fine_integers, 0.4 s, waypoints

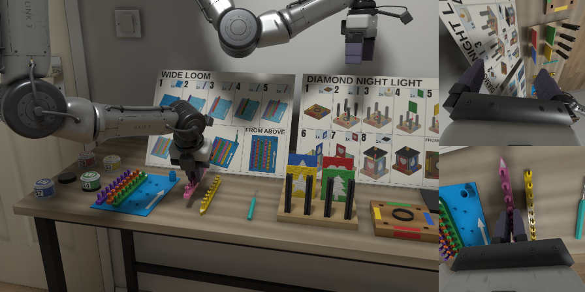R 194 34 862, -3 36 -93, 100 9 0, 10. L 556 277 1130, 4 -8 -100, -27 -96 6, 94. Base. Camera 552 -832 1300, -30 88 -36, 95 32 -1
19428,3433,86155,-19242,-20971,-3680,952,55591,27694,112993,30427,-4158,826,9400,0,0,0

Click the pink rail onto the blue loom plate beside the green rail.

11854,1449,88184,-19240,-20970,-3664,0,55548,27689,113021,30431,-4157,823,9400,-37,-3,0
